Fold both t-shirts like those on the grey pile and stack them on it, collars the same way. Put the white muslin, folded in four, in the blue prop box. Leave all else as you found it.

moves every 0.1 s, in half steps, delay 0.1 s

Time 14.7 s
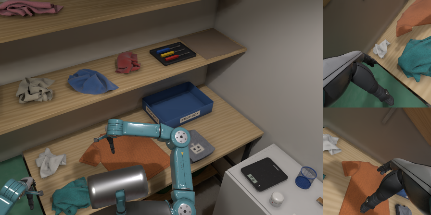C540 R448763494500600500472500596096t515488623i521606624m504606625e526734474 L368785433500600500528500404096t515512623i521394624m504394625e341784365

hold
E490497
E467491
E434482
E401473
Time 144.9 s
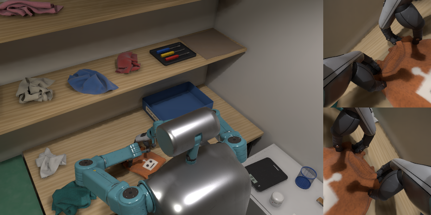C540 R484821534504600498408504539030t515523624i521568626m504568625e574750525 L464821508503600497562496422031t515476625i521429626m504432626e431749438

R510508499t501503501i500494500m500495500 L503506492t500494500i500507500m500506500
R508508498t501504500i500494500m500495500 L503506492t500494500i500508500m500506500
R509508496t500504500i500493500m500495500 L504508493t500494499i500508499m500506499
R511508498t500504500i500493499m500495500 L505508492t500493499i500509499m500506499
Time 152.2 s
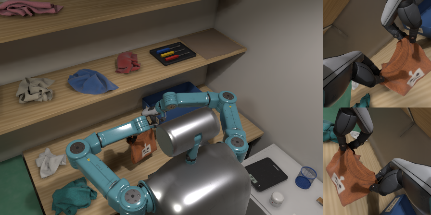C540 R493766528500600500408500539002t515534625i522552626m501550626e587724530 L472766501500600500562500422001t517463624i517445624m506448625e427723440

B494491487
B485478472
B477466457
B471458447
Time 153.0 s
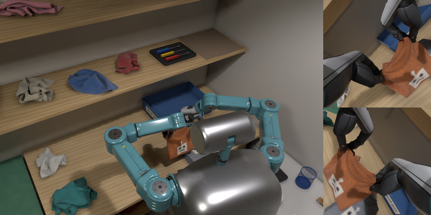C540 R548766534500600500418500558002t515534625i522552626m501551626e640724514 L522766512500600500544500410001t517462624i517445624m506448625e465723461

B485479472
B494491488
hold
hold
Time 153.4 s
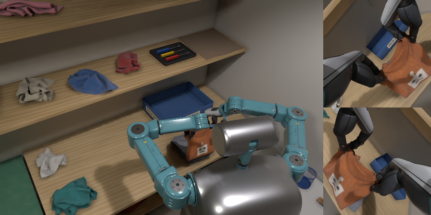C540 R573766531500600500424500565002t514534625i522552626m501551626e662724504 L545766512499600500535500406001t517462624i517445624m506449625e483723467

hold
hold
hold
hold
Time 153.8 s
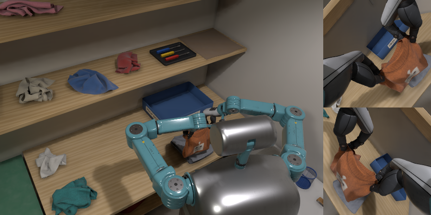C540 R571766532500600500424500565002t514534625i522552626m501551626e661724504 L543766512500600500535500407001t517462624i517445624m506449625e482723467

hold
hold
hold
hold
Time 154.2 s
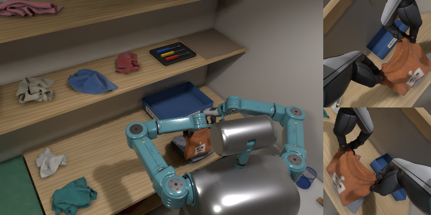C540 R571766532500600500424500565002t514534625i522552626m501551626e662724504 L543766512500600500535500406001t517462624i517445624m506449625e482723467

hold
hold
hold
hold
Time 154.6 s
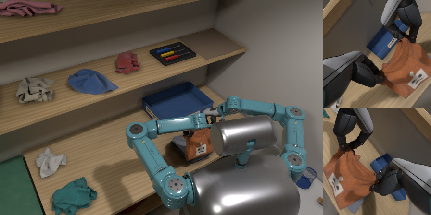C540 R571766532500600500424500565002t514534625i522552626m501551626e662724504 L543766512500600500535500406001t517462624i517445624m506449625e482723467

hold
hold
hold
hold
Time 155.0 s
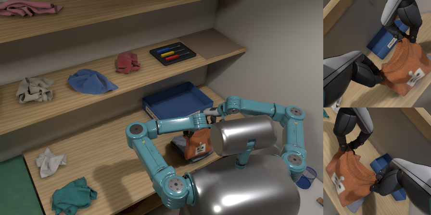C540 R571766532500600500424500565002t514534625i522552626m501551626e662724504 L543766512500600500535500406001t517462624i517445624m506449625e482723467

hold
hold
hold
hold
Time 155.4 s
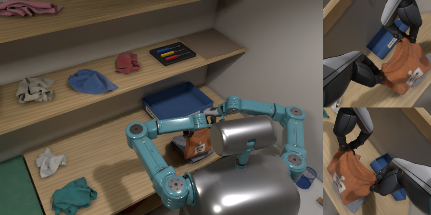C540 R571766532500600500424500565002t514534625i522552626m501551626e662724504 L543766512500600500535500406001t517462624i517445624m506449625e482723467

hold
hold
hold
hold
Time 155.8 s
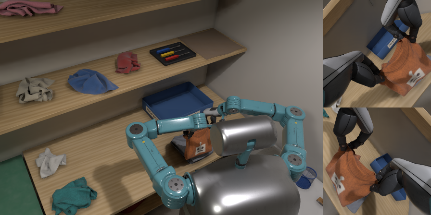C540 R571766532500600500424500565002t514534625i522552626m501551626e662724504 L543766512500600500535500406001t517462624i517445624m506449625e482723467

R502500501 L502500501
R509502506 L509502506
R515504514 L515504512
R520508520 L521508516
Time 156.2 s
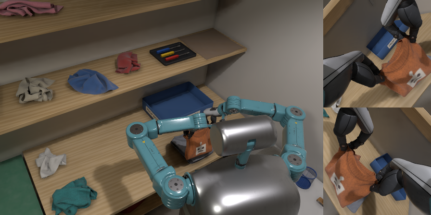C540 R572767532500600500424500565002t514534625i522552626m501551626e662724504 L544766513500600500535500407001t517462624i517445624m506449625e483723468

R520510520 L523510516
R520510518 L523512516500498500500
R520512520500498500500 L520514518
R518516519 L518516517
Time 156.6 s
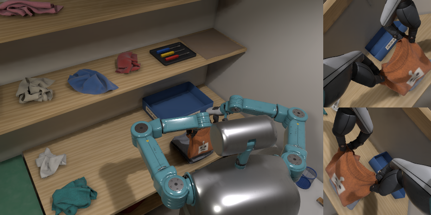C540 R576768536500600500424500565002t514534625i522552626m501551626e665726503 L548768516500600500536500407001t517462624i517445624m506449625e488724470

R514518518 L514516516
R509518515 L509518513
R505520514 L505520512
R501526511 L501526511
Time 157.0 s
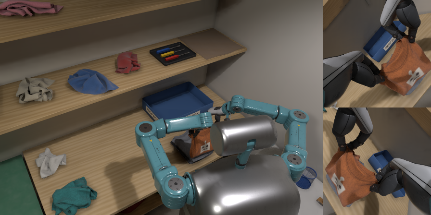C540 R579772540500600500423500564002t514534625i522552626m501551626e667728502 L551772520500600500536500407001t517462624i517445624m506449625e491726472

R498528508 L498530508
R496532507 L494532507
R494534507 L494534507
R492532508 L492532508e495514497
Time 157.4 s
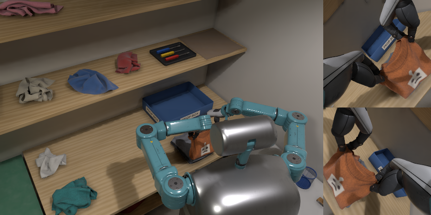C540 R579778542500600500423500564002t514534625i522552626m501551626e666731502 L551778522500600500536500407001t517462624i517445624m506449625e492730472

R491530512 L491530512499498498500e495510497
R488528515499500498500 L487526517e495510497
R486524521 L487524519497500497500e493512496
R484522523496500499500 L484522523e493512496
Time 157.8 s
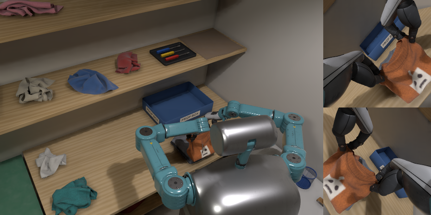C540 R577785544501600499423501564002t514534625i522552626m501551626e663734503 L549785524501600499537499407001t517462624i517445624m506449625e491732471

R483522524496500499500 L481522524497500497500e493512496
R483520524499500498500 L481522524e495510497
R484520523499500498500 L484522523498500499500e497510497
R485522519499500498500 L487522519498500499500e499508498
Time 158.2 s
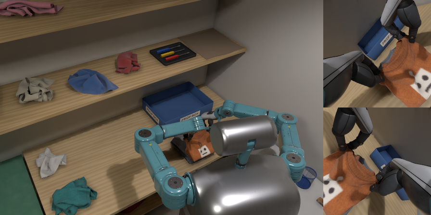C540 R573789550502600497423504564002t514534625i522552626m501551626e656736505 L546789529503600497537496407001t517462624i517445624m506449625e490735471

R487524517499500498500 L489522518497500497500
R488524515498500499500 L488524515
R490524516498500499500 L488524515499500498500
R492522516499500498500 L488522515499500498500
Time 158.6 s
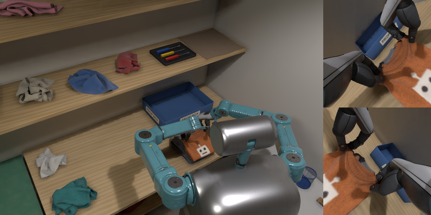C540 R570794553504600495423506564002t514534625i522552626m501551626e651738506 L543794533504600494537493407001t517462624i517445624m506449625e490737470

R490522514499500498500 L490522514
R491522512498500499500 L491522510498500499500
R491520510498500499500 L493520511498500499500
R493516511 L493518511499500498500
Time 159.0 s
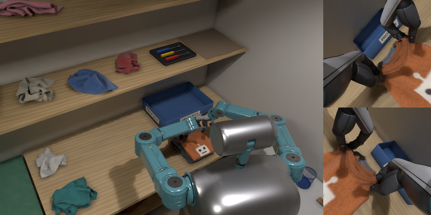C540 R568799556505600493423508564002t514534625i522552626m501551626e645740507 L541799536505600493537492407001t517462624i517445624m506449625e490740470

R494516509499500498500 L494516509
L497510505
hold
hold
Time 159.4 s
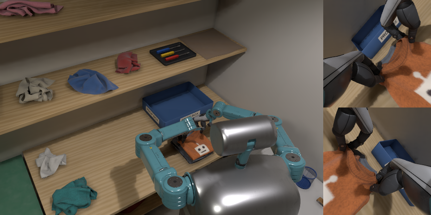C540 R567802558506599492423510563002t514534625i522552626m501551626e642742507 L540802538506600492536491407001t517462624i517445624m506449625e491741470

L501500498
hold
hold
R497506503 L497504503
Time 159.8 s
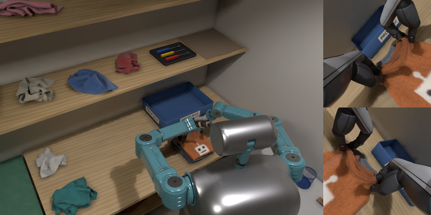C540 R567802558506599492423510563002t514534625i522552626m501551626e642742507 L540803538506600492536491407001t517462624i517445624m506449625e491741470

R495512509501500502500 L494510507499500502500
R493516511 L492516508501500502500
R493516511501500502500 L493518511
R493518511503502503500 L493518511502500501500
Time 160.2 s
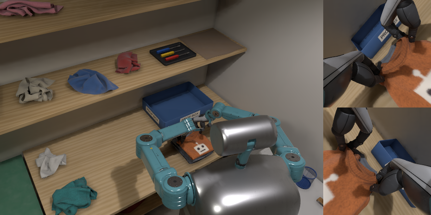C540 R566805559505600493423509564002t514534625i522552626m501551626e640743507 L538805539505600493537492407001t517462624i517445624m506449625e491742470

R494522509 L494520507501500502500
R496522507504500501500 L494522507503500503500
R497520505e494504500 L496522507
R497520503501500502500 L497520505501500502500
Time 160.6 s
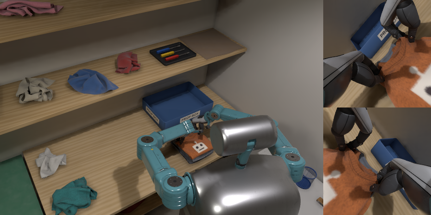C540 R565809561504600495423506564002t514534625i522552626m501551626e638746506 L537809541504600495536494407001t517462624i517445624m506449625e492744470

R497520503501500502500 L495522503501500502500e504504501
hold
hold
hold
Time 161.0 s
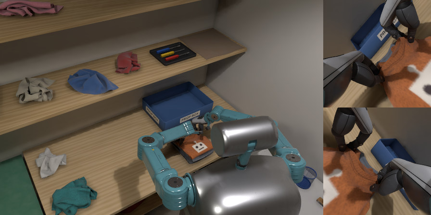C540 R564810561503600496423504564002t514534625i522551626m501550626e637746506 L537810541503600496536495407001t518462624i517445624m506448625e493745470

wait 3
L495516503
R499514502t505540481 L495514503
R499510502 L495510503
R499508504 L495508503
R499504504 L495504503
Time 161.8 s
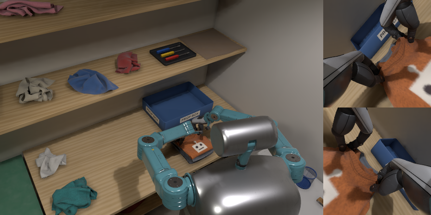C540 R564810561503600496423505564002t514534625i522551626m501550626e637746506 L537810541503600496536495407001t518462624i517445624m506448625e493745470

R499504502 L495504503
R499502502 L495504503
L495502503
R499502502
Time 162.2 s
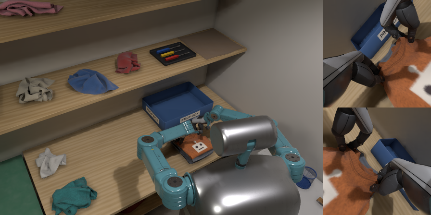C540 R564809562503600496423505564002t514534625i522551626m501550626e638746506 L537809541503600496536495407001t518462624i517445624m506449625e493744470

R499502502 L498502501
L498502501
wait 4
R499502502t504530487i498482491m503493495 L497504503t501475488i502513494m499506496
R497502503t501506497i499503499m502511500 L497504505t498498498i503495500m498489500
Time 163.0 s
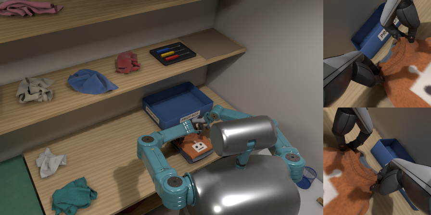C540 R564809562503600496423505564002t514534625i521551626m501551626e638745506 L537809541503600496536495407001t518462624i517445624m506448625e493744470

R495502505t501484500i500522500m501524500 L496502507t497519500i501482501m499476501
R494502507t501479500i501524499m501520499 L496502507t497524501i503478502m499480501
R495502505t501478499i501523498m501516499 L496502507t498524500i502480501m500483500
R495502503t500485498i500510499m501508499 L498500506t499516499i502492500m500492499
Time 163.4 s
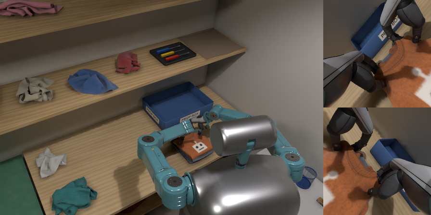C540 R563809563503600496423505564038t515520625i521573626m503572625e636746506 L536809543503600495537495407039t515480625i520425626m504427626e493744470

R495500505t500490498i500503500 L498500506t500503500i500499500
R495500505i500499501 L498500506t501497500
R495500505t500503501m500499500 L498500506m500501500
R495502505t500516501i500493500m500496500 L498500506m500501500
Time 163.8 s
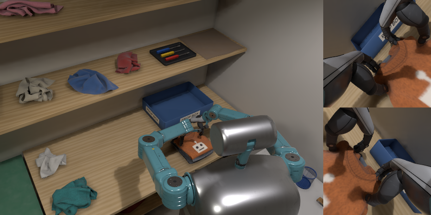C540 R562810564503600496423505564055t515508623i521579625m504578625e634746506 L536809544503600495537495407051t515487624i521421626m504421625e494744471

R495502503t501527498i499487498m500493499 L498500506
R495502503t502529494i499484496m500491498 L498502506t500499500
R495502505t501518496i500489498m500492499 L496502507
R495502505t500504500i500496500m500494500 L496502507
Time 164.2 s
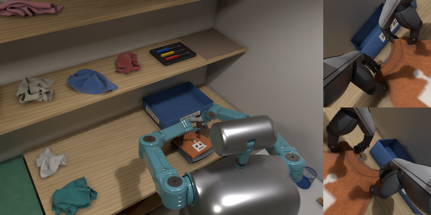C540 R561810564503600496423505564016t517536621i520564623m504570623e633746506 L535810545503600495536495407049t515486624i521421626m504422625e494744471

R495500505t499495502i500501501m500497501 L498502506
R495500505t499495502i500501501m500498501 L498502506
R495502505t499495502m500498501
Ri500501501 L497502503
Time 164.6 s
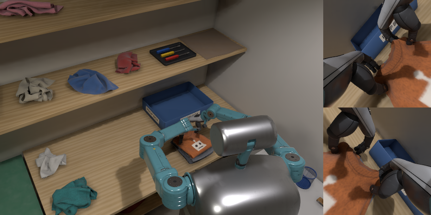C540 R560810565503600496423505564017t516533622i521564624m504565624e630746506 L535810547503600495537495407049t515486624i521421626m504422625e495745471

Rt500497501 Lt500499500
R500502500m500499500
Lt500498500
hold
R500502500
Rt500498500
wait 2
Rt500499501 Lt499499501
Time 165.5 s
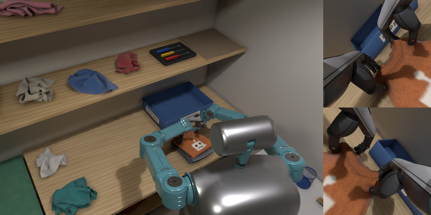C540 R559810566503600496423505564021t515529623i521565625m504563625e629746506 L534810547503600495537495407048t515485624i521421626m504422625e495745471

R500500500t500499501 L500498500
R499482502503500503500 L499482502503500503500
R499462504507500504500 L498462501507500504500t500499500
R506448502507500504500 L495450495507504504500t500500499
R514446493 L493448481504512501500
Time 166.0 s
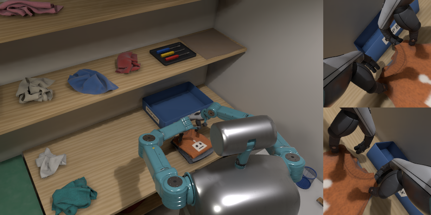C540 R559805566501600499423501564022t515528624i521565625m504563625e632745506 L534805547501600499536499407047t515484625i521421626m504422625e494743471

R530448487t500496500i500505500m500507500 L483446464502516501500
R544450481500500500500t500490500i500511500m500513500 L477450448500518500500e433466472
R549456478500502500500t500488500i500512500m500514500 L470458440500520500500
R549462478500504500500 L466468441498520499500
